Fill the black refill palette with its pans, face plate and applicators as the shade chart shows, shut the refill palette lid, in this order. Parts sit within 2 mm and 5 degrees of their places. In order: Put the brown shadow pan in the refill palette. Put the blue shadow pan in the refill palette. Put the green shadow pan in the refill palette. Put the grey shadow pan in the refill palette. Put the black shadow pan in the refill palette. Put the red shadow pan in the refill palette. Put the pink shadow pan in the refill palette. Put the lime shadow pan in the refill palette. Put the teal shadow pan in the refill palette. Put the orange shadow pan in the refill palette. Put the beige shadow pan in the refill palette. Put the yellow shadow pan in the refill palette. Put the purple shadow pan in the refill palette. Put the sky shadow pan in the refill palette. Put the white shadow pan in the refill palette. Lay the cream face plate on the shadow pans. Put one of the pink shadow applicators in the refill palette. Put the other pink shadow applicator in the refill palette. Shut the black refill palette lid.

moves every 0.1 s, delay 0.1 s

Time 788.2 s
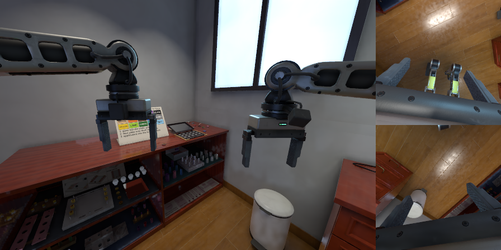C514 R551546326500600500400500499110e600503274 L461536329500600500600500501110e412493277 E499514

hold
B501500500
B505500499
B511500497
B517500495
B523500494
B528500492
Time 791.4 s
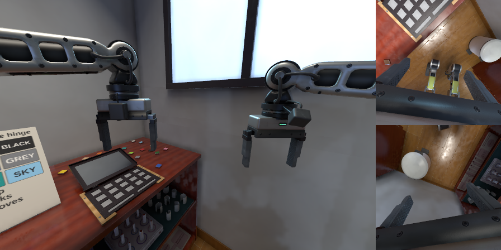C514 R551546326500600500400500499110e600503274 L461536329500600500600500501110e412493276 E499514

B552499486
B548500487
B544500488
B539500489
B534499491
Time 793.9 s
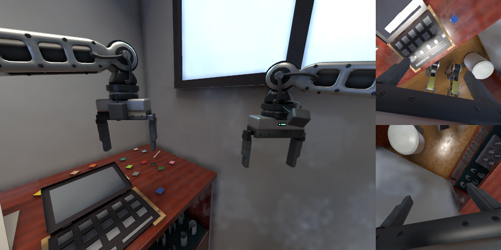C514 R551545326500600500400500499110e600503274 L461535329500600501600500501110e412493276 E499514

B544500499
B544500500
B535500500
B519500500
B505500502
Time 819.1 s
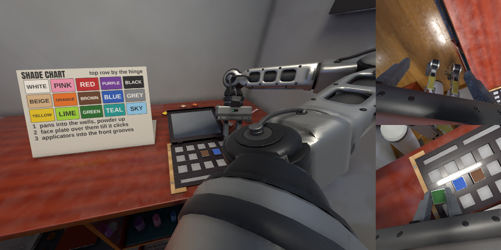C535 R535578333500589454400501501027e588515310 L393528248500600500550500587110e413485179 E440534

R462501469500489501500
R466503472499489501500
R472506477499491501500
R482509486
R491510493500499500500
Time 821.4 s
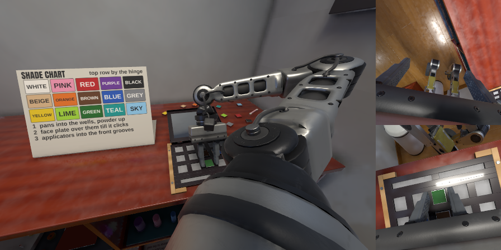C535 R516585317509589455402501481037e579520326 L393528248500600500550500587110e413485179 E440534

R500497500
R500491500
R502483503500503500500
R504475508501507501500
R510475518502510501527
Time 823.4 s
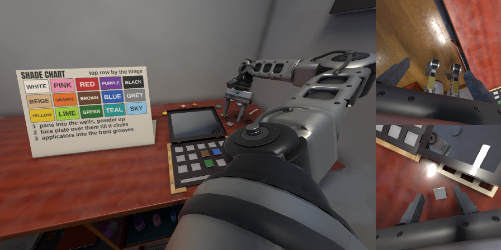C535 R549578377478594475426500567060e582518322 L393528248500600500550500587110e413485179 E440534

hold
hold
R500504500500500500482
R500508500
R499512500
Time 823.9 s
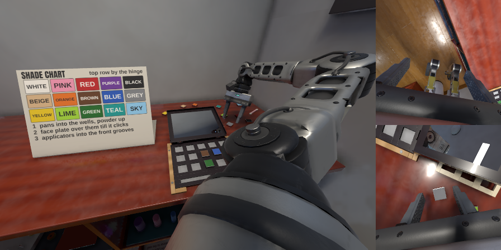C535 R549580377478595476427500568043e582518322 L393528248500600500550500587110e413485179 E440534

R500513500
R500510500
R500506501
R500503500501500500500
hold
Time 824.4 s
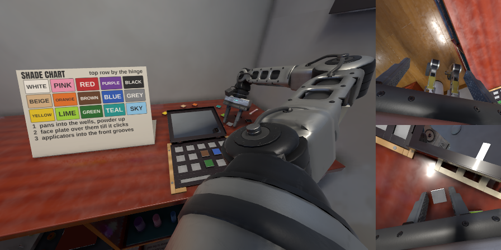C535 R549586377478594476426500568042e582519323 L393528248500600500550500587110e413485179 E440534

hold
hold
R500500501500500500460
R500500501500500500460
R500500500500500500463
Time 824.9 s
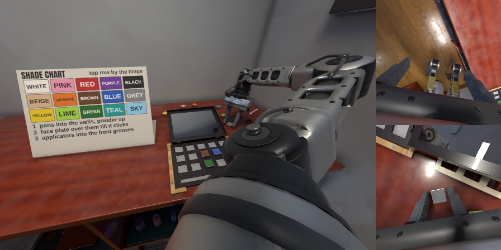C535 R549586377478595476427500568027e582519323 L393528248500600500550500587110e413485179 E440534

hold
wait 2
R500494500
R500487498500499500500e502499497
R502482488500493500500e506498491
R505481476500486500500
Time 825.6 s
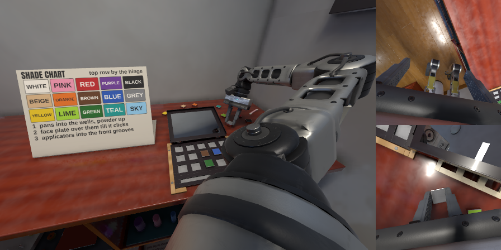C535 R549583377478595476426500567027e582519322 L393528248500600500550500587110e413485179 E440534

R508486462500479500500
R507493452499474500500
R500498449499472500500
R492500450499472500500
R481501454499472500500
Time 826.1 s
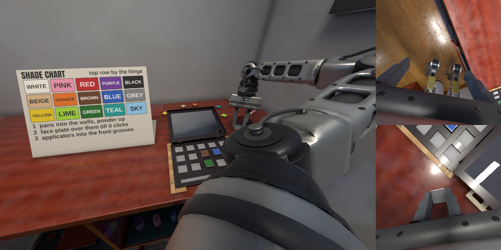C535 R551577356490595470406500533027e589515309 L393528248500600500550500587110e413485179 E440534

R472501459499472500500
R469504464499474500500e499504506
R472507471499479500500
R482509482500488501500
R491511492500496501500
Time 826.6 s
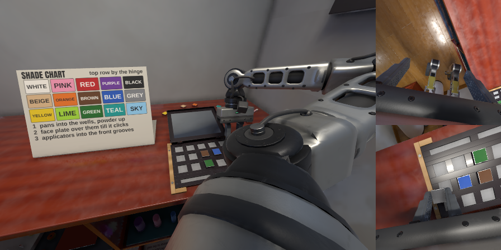C535 R538579335506595468401501485027e590515307 L393528248500600500550500587110e413485179 E440534

R497509498
R499506500
R500503500
hold
hold
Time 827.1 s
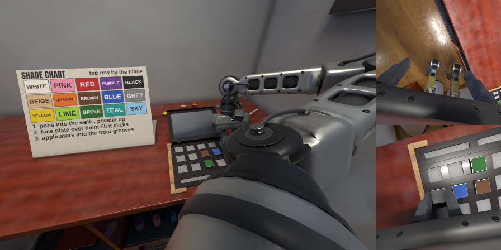C535 R536583333506595468402500481027e589515309 L393528248500600500550500587110e413485179 E440534

R500501500
R500503500
R499504500
R499504500
R500503500
R500503500
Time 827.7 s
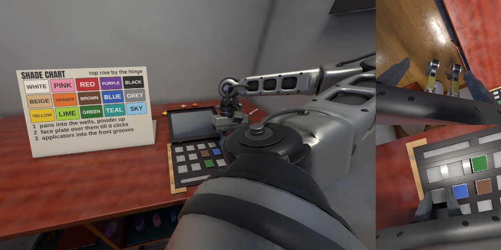C535 R535585333506595468402500481027e589515309 L393528248500600500550500587110e413485179 E440534

hold
hold
R500501500500500500510
R500501500500500500506
hold
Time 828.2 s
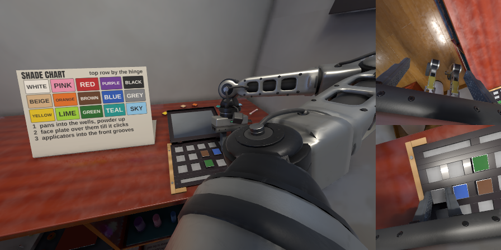C535 R535585333506595468402500481037e589515309 L393528248500600500550500587110e413485179 E440534

hold
R500499500
R501494500
R502489502
R509485512502501500500
R518485524503503501527
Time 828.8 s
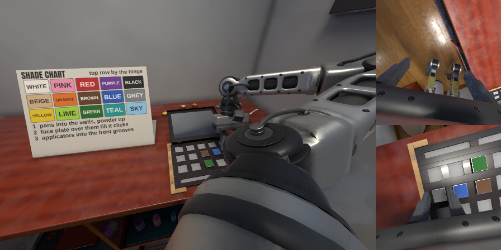C535 R536583333506595469402500481033e589515309 L393528248500600500550500587110e413485179 E440534

R525490534505506501500
R530495540507507501500
R532498542508507500500e503505497
R532500542508507500500
R532501543508507500500
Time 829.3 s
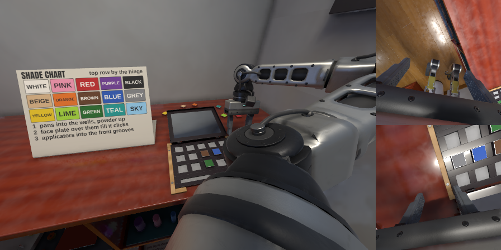C535 R550578351502598478400500492060e591515305 L393528248500600500550500587110e413485179 E440534

R532501543509508500500
R533501543509508499500
R532501543508507499500
R529502540508506499500
R525504534507506499500e496510513
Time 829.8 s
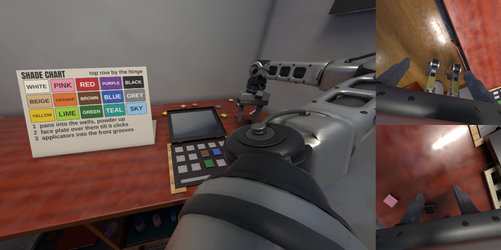C535 R567578375499600492400500506060e589517310 L393528248500600500550500587110e413485179 E440534

R517506523505504499500e497508510
R509507513
R504504506
hold
hold
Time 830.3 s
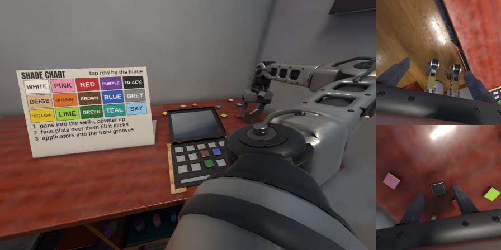C535 R576581386500600499401500512060e587520315 L393528248500600500550500587110e413485179 E440534

hold
R500504500500501500482
R500509499
R499512499
R500512500
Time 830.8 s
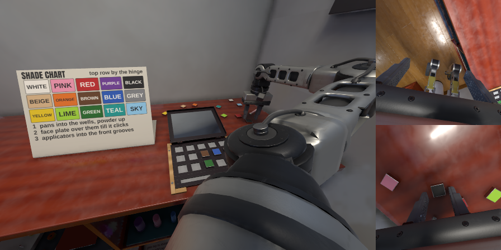C535 R576583385500600499401500512042e587521315 L393528248500600500550500587110e413485179 E440534

R500510500
R500506500
R500503500
hold
hold
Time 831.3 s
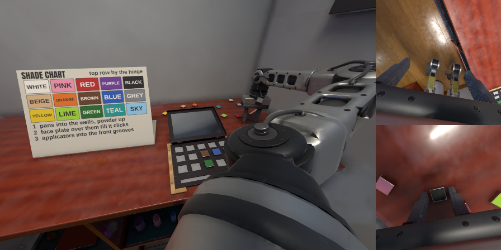C535 R576587385500600500401500512042e587522315 L393528248500600500550500587110e413485179 E440534

R500500500500500500460
R500500500500500500460
R500500500500500500460
hold
hold
hold
R500500500500500500490
R500500500500500500490
R500500500500500500490
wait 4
R500494500
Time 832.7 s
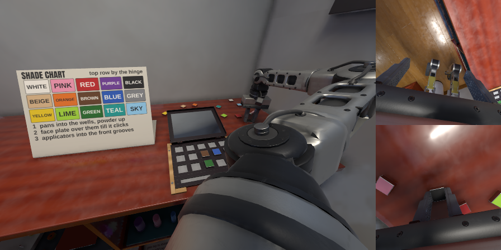C535 R576587385500600500401500512027e587522315 L393528248500600500550500587110e413485179 E440534

R499487498
R495481490500498500500
R491479479500496500500
R486484466500494500500e512493470
R481492456500493500500e513495465
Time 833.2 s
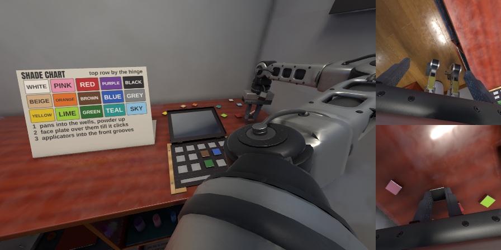C535 R573579379500600500400500508027e589519311 L393528248500600500550500587110e413485179 E440534

R476497454499493500500e510494467
R471500455499493500500e507496472
R465501460499492501500
R459501466499492501500
R454501472499493500500
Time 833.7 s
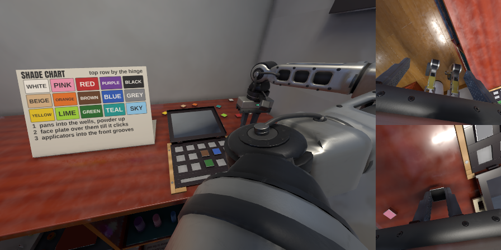C535 R557577356501600500400501494027e594516295 L393528248500600500550500587110e413485180 E440534

R452502477499493500500
R455505482499493501500
R462509486499494501500
R476512491
R489513496500499501500
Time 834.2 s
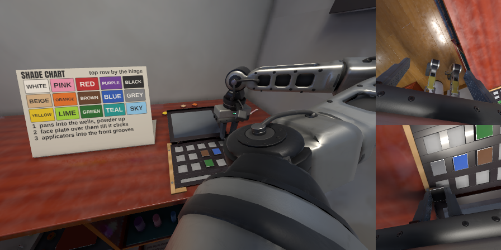C535 R535580345501600499402501482027e592514302 L393528248500600500550500587110e413485179 E440534

R497510499
R500506500
R500503500
hold
hold
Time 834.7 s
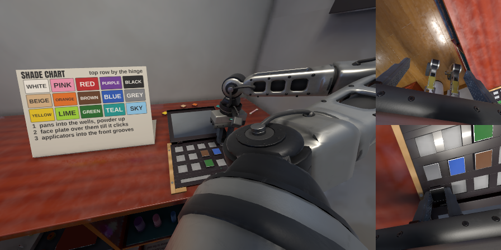C535 R533584344500600499402500482027e591515304 L393528248500600500550500587110e413485179 E440534

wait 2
R501501500e500504501
R501503500
R500504500
R500504500
R500503500
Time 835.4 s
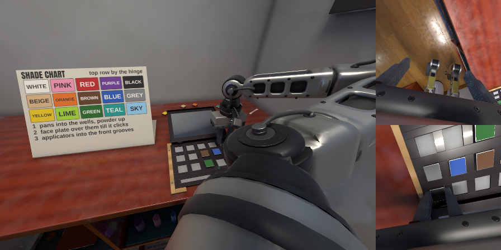C535 R533585344500600499402500482027e591516304 L393528248500600500550500587110e413485179 E440534

hold
hold
R500501500500500500510
R500501500500500500506
R500500500
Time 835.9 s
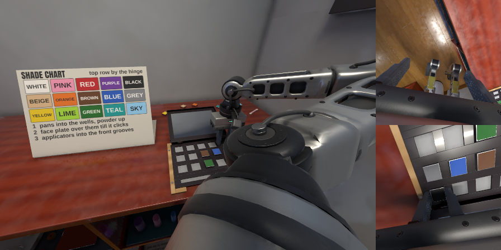C535 R533586344500600499402500482037e591516305 L393528248500600500550500587110e413485179 E440534

hold
R500497500
R500491500
R501484502500503500500
R503476505500509500500
